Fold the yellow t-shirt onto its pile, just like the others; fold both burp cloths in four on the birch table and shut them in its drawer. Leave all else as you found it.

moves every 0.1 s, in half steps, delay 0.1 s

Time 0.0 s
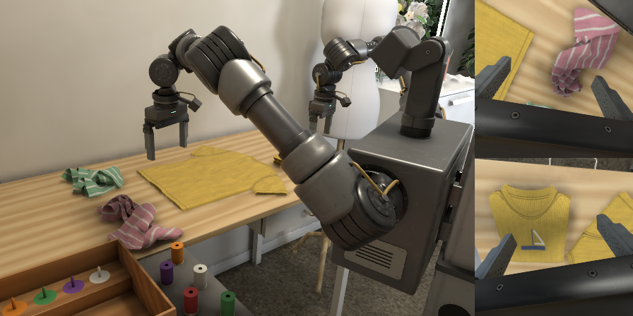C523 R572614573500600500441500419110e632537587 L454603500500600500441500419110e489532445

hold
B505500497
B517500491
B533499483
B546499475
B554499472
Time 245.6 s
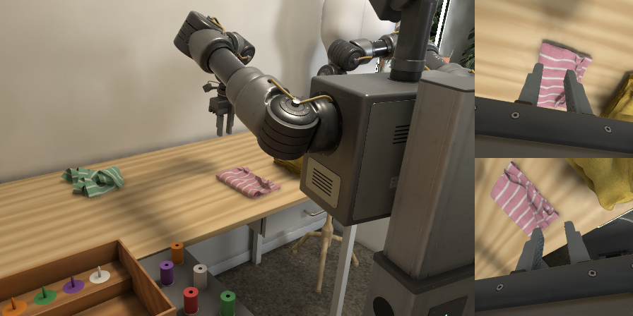C523 R552612563464593505593535514030e633534579 L489614571494600506575500566030e473529510

R495500497 L495500497 B500500552
L492500496502498499500 B500500556
B500500550
B500500534
R505498503 L507498502 B501500515
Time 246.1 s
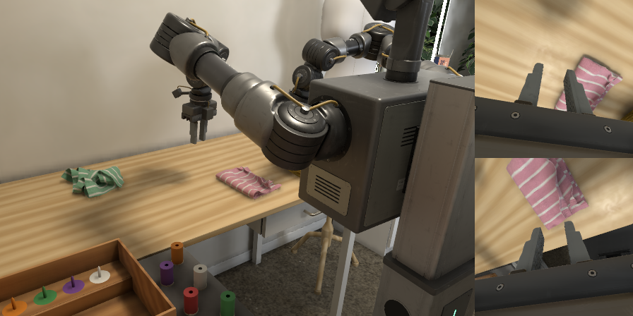C523 R531612553464593499589535530030e609535584 L467614550494600506562499579030e463529488

B507500511
R504500505 L505500506 B517500521
L495504504 B529501538
R490504500 B540502552
L489506499 B548503563
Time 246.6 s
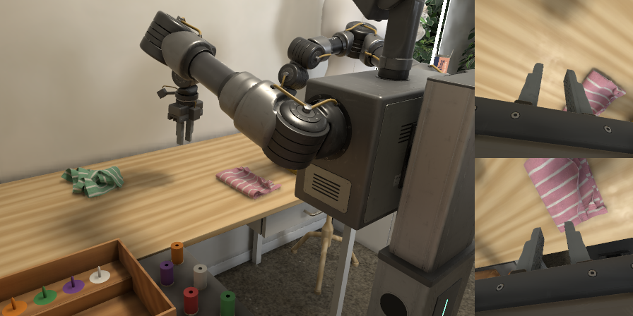C523 R515611556464593495585535540030e588535594 L451614546493600505553499585030e453529483

R494502499 B553503568
R499500498 L500498497 B555503571
B554503571
B551503570
B546503562
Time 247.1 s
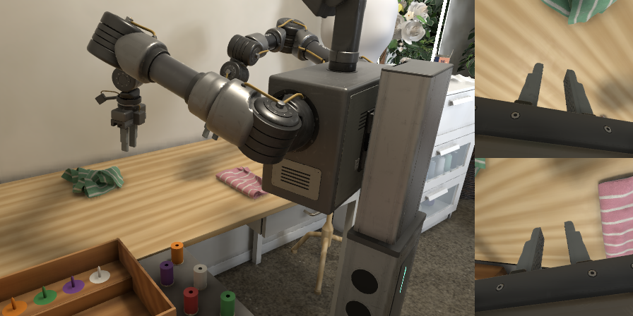C523 R470612554467593485572535560030e531535610 L412614529492600503529499596030e430529468

B536502549
R507496499 L507496499 B527501535
L510494502 B515501519
hold
R507498502 L505496503
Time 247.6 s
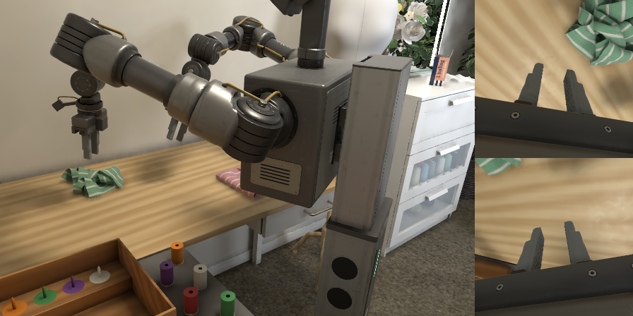C523 R451612550469593482565535567030e507534612 L396614518492600502519499598030e421529460

hold
hold
hold
hold
hold
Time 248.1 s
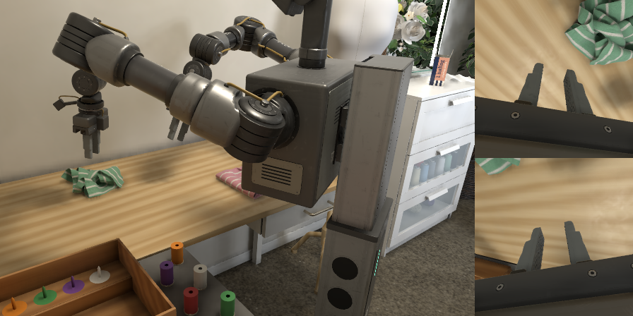C523 R452612550469593482565535567030e507535612 L396614518492600502519499598030e421529460

hold
R493500498496510498500 L500498497502498499500
R485502497495520497500 L496500495502496496500
R479504496491526495500 L494498492502494496500
R478506495491528495500 L495498491502494496500
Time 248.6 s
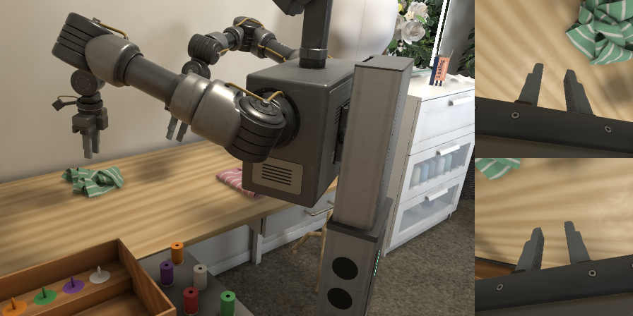C523 R450612549469593482572536559030e505535611 L396614518493600503517498599030e421529459

R473506496489530496500 L497496490502494496500
R471508495489532496500 L497496490502494496500
R467508493488532494500 L494496487502494496500
R465510492489534493500 L492498486502494496500
R464512493489536493500 L492496486501494494500
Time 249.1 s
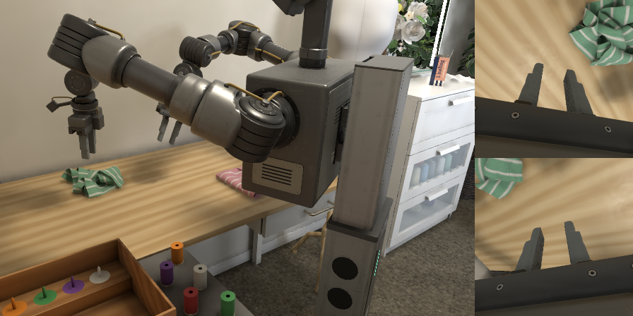C523 R443614548468593482586536535030e501539608 L395613515496600504512496599030e420529456

R462514494488536494500 L493496485501494494500
R461516496487538493500 L492494483501494494500
R459518494487538493500 L492496483502494496500
R459522494487540493500 L492496483503494495500
R459522494487540493500 L493496482503492495500
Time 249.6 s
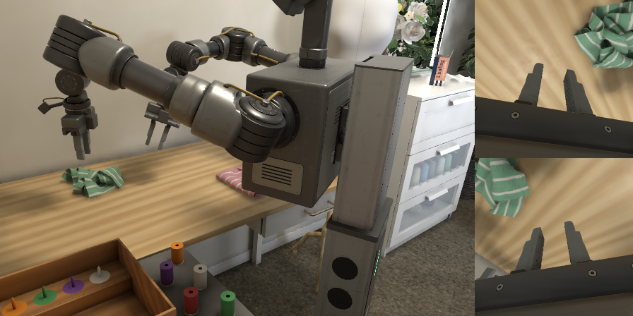C523 R433618547469593482595532503030e496544603 L393612511500600506506494600030e419530452

R458522495485540494500e478518476 L491494482502492493500
R461524496485540494500e478520476 L492494483501494494500
R460528498487540493500 L491494482501494494500
R462528497487538493500 L492494483502494496500
R462530497487540493500 L491496482502492496500
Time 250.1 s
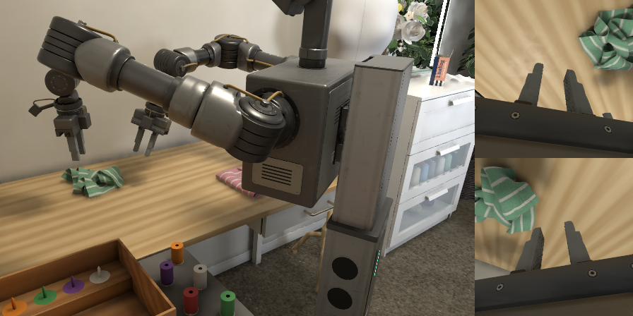C523 R423624546469593482591525468030e491550598 L391611507505600507500493600030e418530449

R465530498488540494500 L492496483501494494500
R467530501488538494500 L492496483501494494500
R470530501488536494500 L493494485501494494500e501492492
R470530501488536494500 L493496485502494496500e502488490
R472530500488536494500 L494494487501494494500e505486493
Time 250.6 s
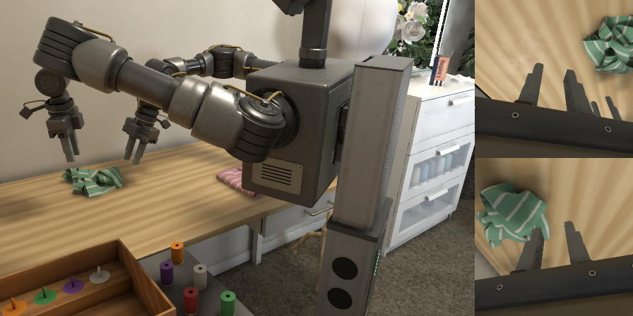C523 R415632545468593482578515439030e487558593 L389610503508599509495492600030e418529446

R474528500488534494500 L494496487501494494500
R478526502488532494500 L494496489501494494500
R481524502489530496500 L494498489502494496500
R483522501489530496500 L495498491500494497500
R486518501491528495500 L497496490499494496500
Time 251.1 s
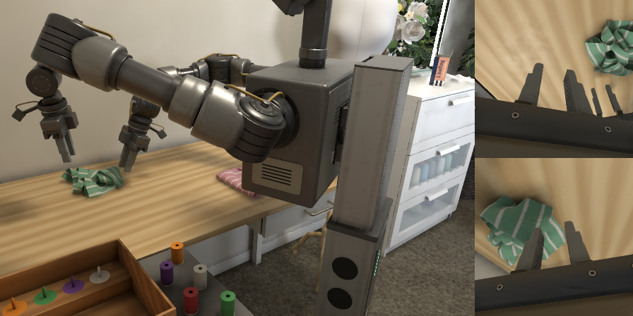C523 R410638546467593482559505419030e485564589 L387609500512599510489491599030e418529444

R488516502491524495500 L499496493501494494500
R493510501495516497500 L499498496
hold
hold
hold
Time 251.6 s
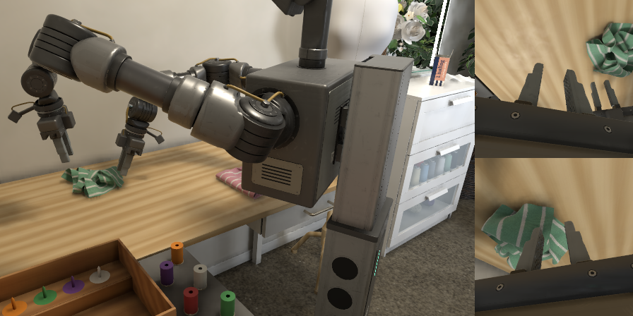C523 R408640546468593482549500413030e484567587 L387609499514598511486491599030e418529444

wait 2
R500502500
R498504501500500500497
R497510503
R497514503500502500500
R495520504
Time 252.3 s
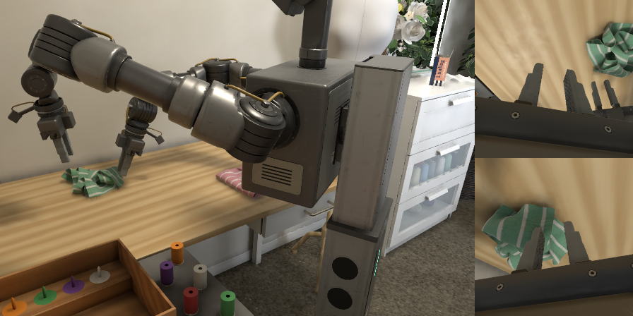C523 R408641546468593482549500413027e484567586 L387609499514598511486491599030e418529444

R494522502502502499500
R494526502502502499500
R496528501502502499500 L500500500
R497530503502502499500
R497530503500502497500
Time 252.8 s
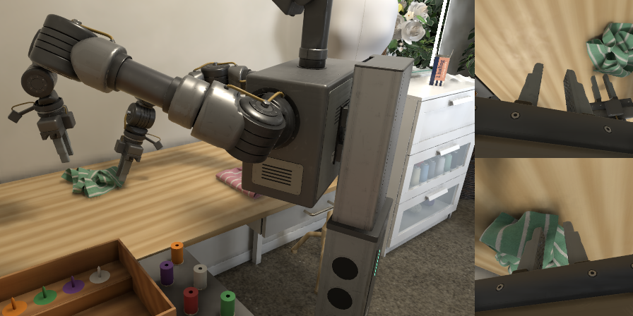C523 R407647546468593483548500412027e483571584 L387609499514598511486491599030e418529444

R498528501
R498524501502502499500
R500516500
R500510500500502500497
R500506500
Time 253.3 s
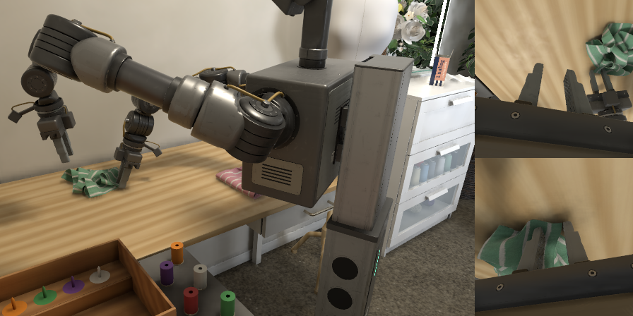C523 R406653547469594484546500411027e482574582 L387609499514598511486491599030e418529444

hold
hold
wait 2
R502506499500500500503
hold
hold
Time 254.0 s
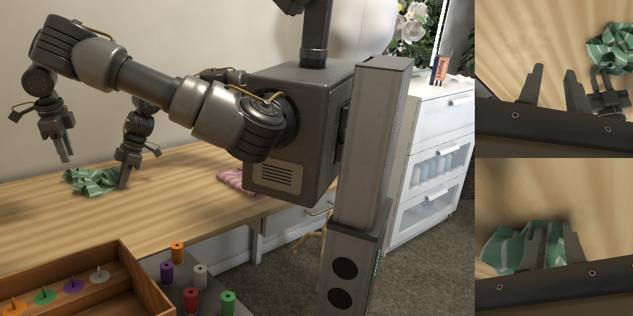C523 R406653547469594484546501411027e482574582 L387609499514598511486491599030e418529444

R501504502499500498497
hold
hold
R500506500499500498497
R500506503500500500494
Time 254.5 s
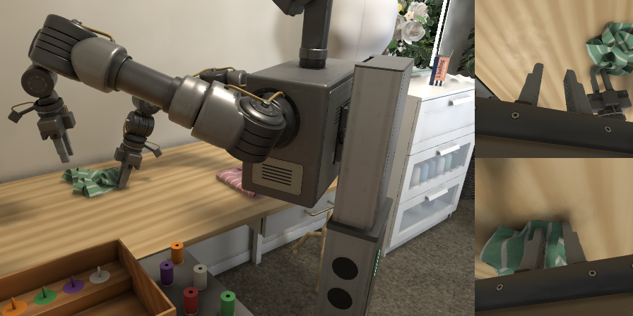C523 R406653547469594484546500411021e482574582 L387609499514598511486491599030e418529444

hold
R500506503500500500496
hold
R500506503500500497496
R500506503
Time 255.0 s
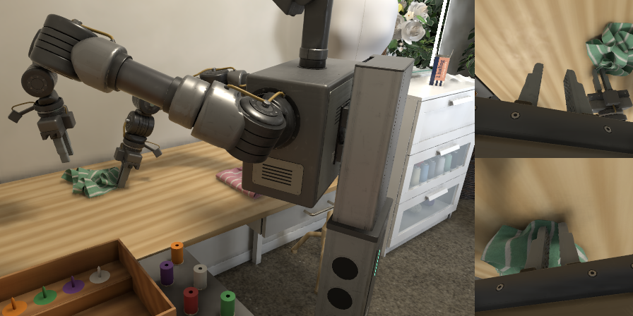C523 R406653547468594484546501411011e482574582 L387609499514598511486491599030e418529444

R500506503499500498497
R498506504
R499506506500500500497
R499506506
hold
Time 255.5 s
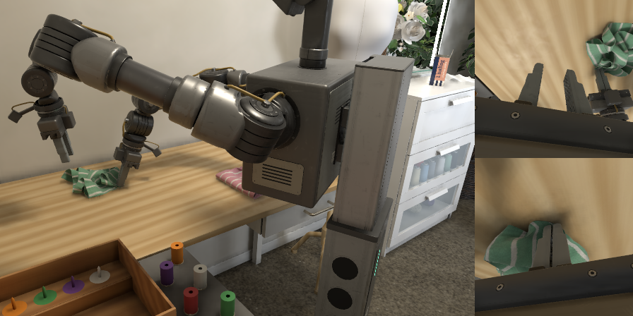C523 R405653548469594484546500411000e482574582 L387609499514598511486491599030e418529444

R499506506
hold
hold
hold
hold
R504498502
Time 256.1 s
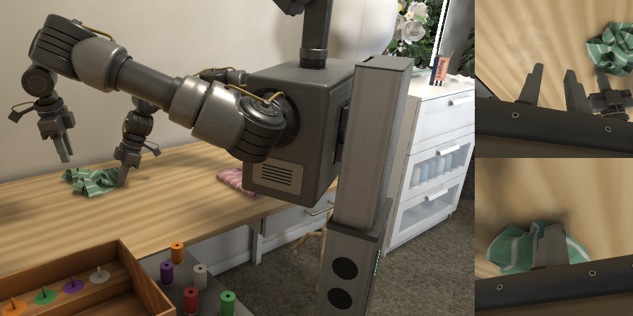C523 R405653548469594484546500411000e482574582 L387609499514598511486491599030e418529444

R506490501
R509480498
R512470496e500476513
R515466496
R515464496
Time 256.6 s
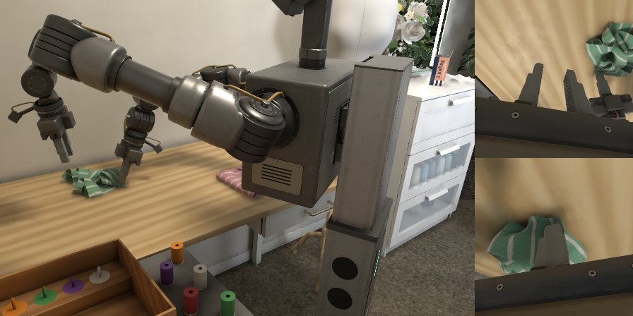C523 R407648548469594485546501411000e483570584 L387609499514598511486491599030e418529444

R513466494
R512466496
R510472497
R509480498
R506488498
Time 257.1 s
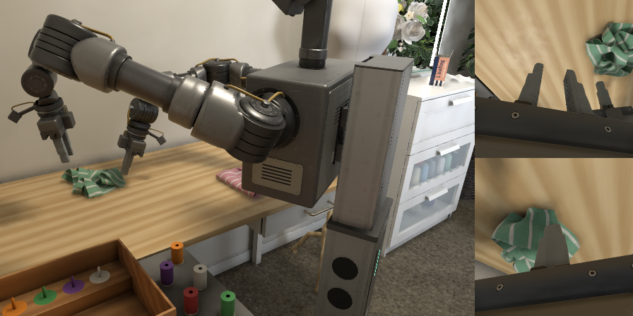C523 R410641547469594485546501411000e484566587 L387609499514598511486491599030e418529444

hold
hold
hold
R498506501502498493509
R494512502506498488517
R490516503509498485500
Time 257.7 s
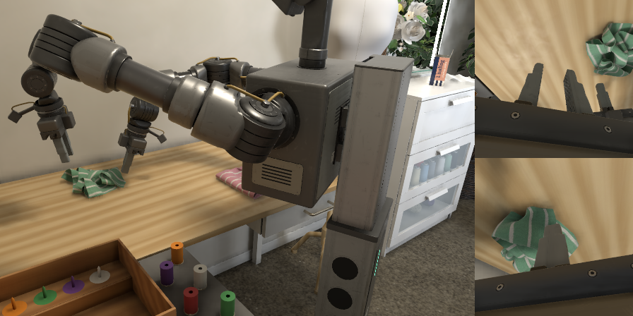C523 R410641547471595485546500411010e483566584 L387609499514598511486491599030e418529444

R490518503509498483510
R492520506511496481500
R492520506511496481507
R497522505511498481500
R493512503509498485500e481510374
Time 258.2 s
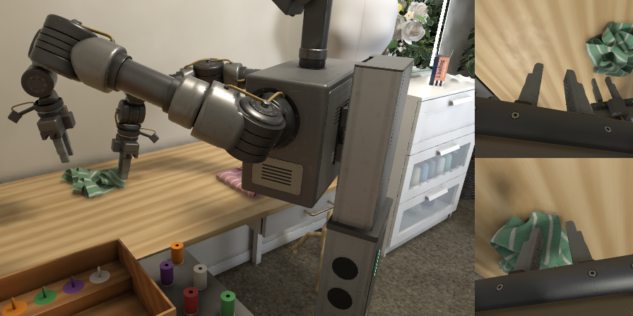C523 R408646549486599492549500413034e476566562 L387609499514598511486491599030e418529444

R493506501e489510416
R493504501
R498516501
R500524503e500510503
R500526500e502508509
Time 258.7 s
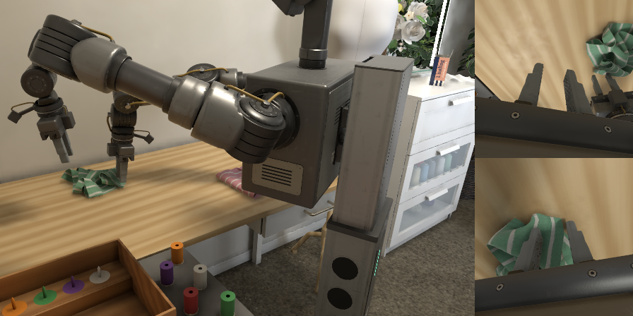C523 R407649549491599495549500413034e475568551 L387609499514598511486491599030e418529444

R500524500e501508507
R500520497e503510500
R500516500
R500510500
hold
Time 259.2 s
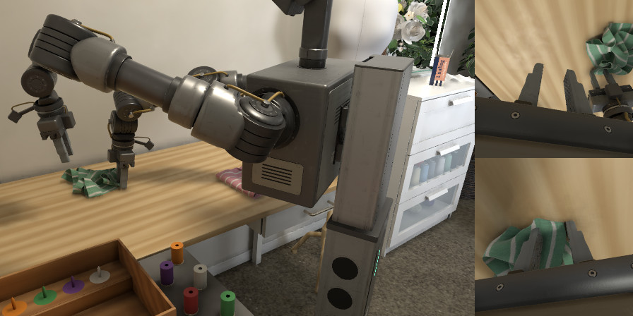C523 R407653549491599495549500413034e475570551 L387609499514598511486491599030e418529444

hold
hold
R500504503498500501496
R500506503498500501492e499500511
R498506504e499502506
R500504503499500498495e499502496
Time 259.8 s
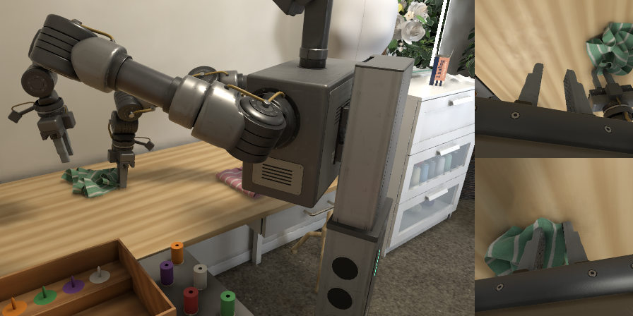C523 R407653549490599495549501413026e475569552 L387609499514598511486491599030e417529444

Re499504496
R500506503499500498495
R498506504
R500506503499500498496e501500502
R498506504e501498504
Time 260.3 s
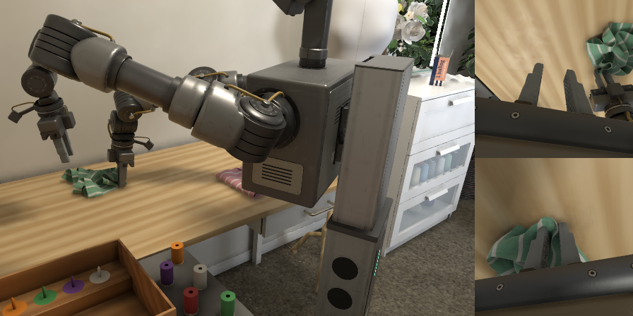C523 R406653550490599495549501413012e475570551 L387609499514598511486491599030e418529444

R498506504500500500497e498500504
Re499506498
R500506503498500501497
R499506506
R499504506499500498500e498500501
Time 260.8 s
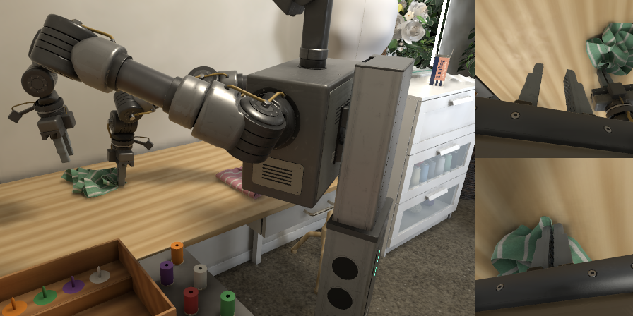C523 R406653550490599495549501413003e475570552 L387609499514598511486491599030e418529444

R499504506
R498504504
hold
hold
hold
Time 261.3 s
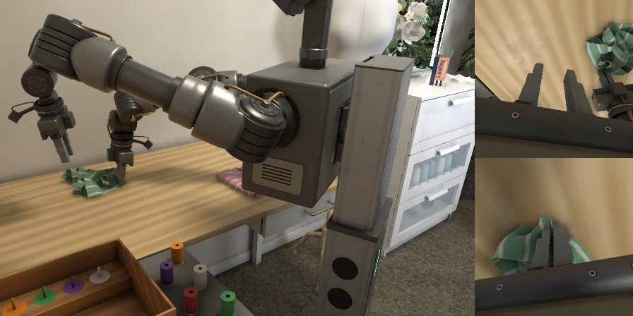C523 R405653551491599495549500413003e475570551 L387609499514598511486491599030e418529444

R504502502498500501500
R507494499497500505500
R510488500495500507500
R510474497495500509500
R512466496493500511500
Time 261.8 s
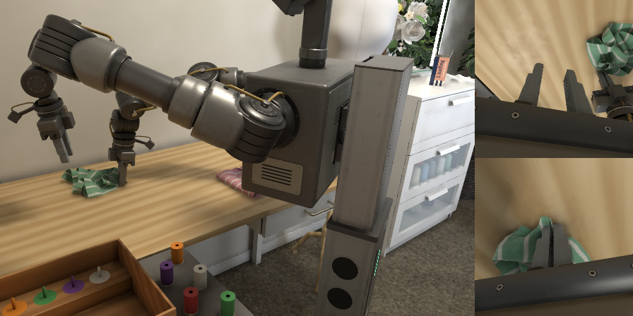C523 R407652551488599493549500413003e476565563 L387609499514598511486491599030e418529444

R512462496494500512500e521476583
R515464496493500513500
R515466496492500512500
R513468497493500511500
R512470496495500509500
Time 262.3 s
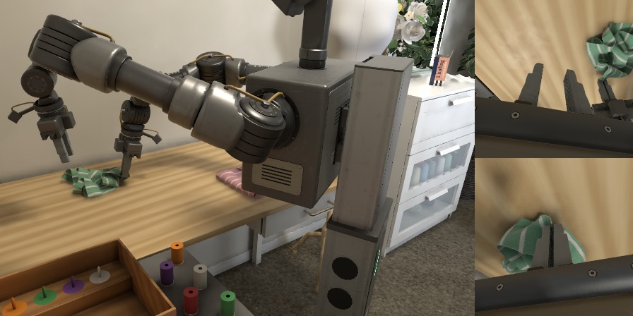C523 R410644550478597488549500413003e481560581 L387609499514598511486491599030e418529444

R511474494496500508500
R507480497495500507500
R504490499
hold
hold
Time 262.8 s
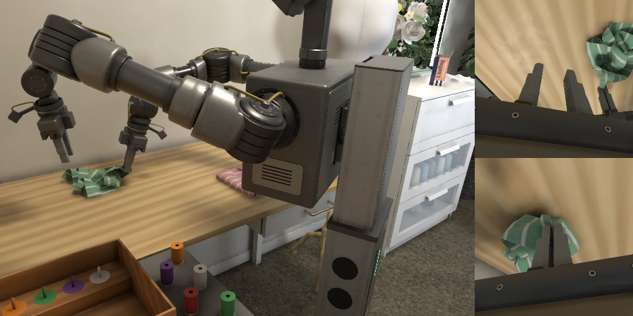C523 R412639549472595485549500413003e484559587 L387609499514598511486491599030e418529444

hold
R506492498
R510484497
R515476496
R518474491500498500500
R521472488
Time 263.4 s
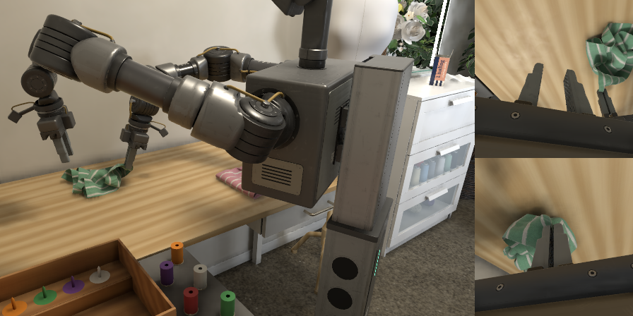C523 R413636549473595485549500413003e485556589 L387609499514598511486491599030e418529444

R524468488500498497500
R527466486
R530466483500498497500
R532466479
R535466480502498499500
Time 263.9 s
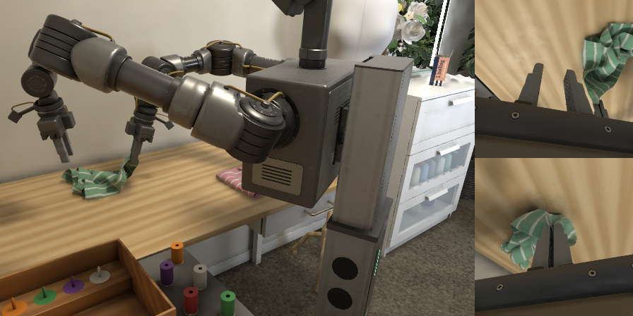C523 R420628545474595485550500414003e487551591 L387609499514598511486491599030e418529444

R537468476
R538470474500498497500
R539472472500498497500e504472499
R540474470500498497500
R542478469
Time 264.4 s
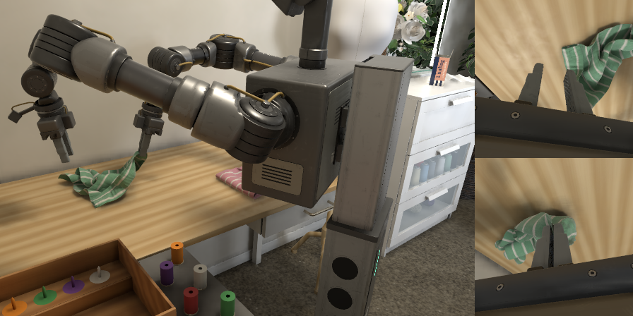C523 R429621540475596485551500414003e488545592 L387609499514598511486491599030e418529444

R541478467500498497500e502472493
R539482469e502464490
R538486467502498499500e501468489
R537490470502498499500e501480492
R535492470
